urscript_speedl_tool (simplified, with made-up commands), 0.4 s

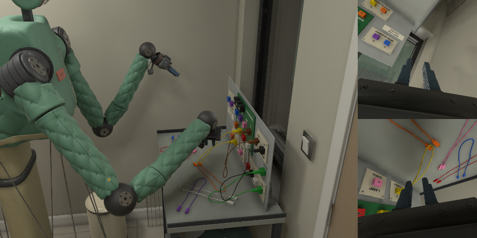R 132 835 1459, 12 84 54, -98 0 21, 23. L -28 616 1843, 71 69 15, -40 20 90, 24. Base. Camera 983, -1 44 90, 100 2 0

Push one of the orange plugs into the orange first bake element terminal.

right: speedl(in_tool([0.117, 0.030, 0.053, -0.68, 0.03, -1.06]), a=5)
right: rq_move(203)
left: speedl(in_tool([0.000, -0.001, -0.001, 0.00, 0.00, 0.00]), a=5)
left: rq_move(198)
set_base([0.000, 0.000, 0.000])
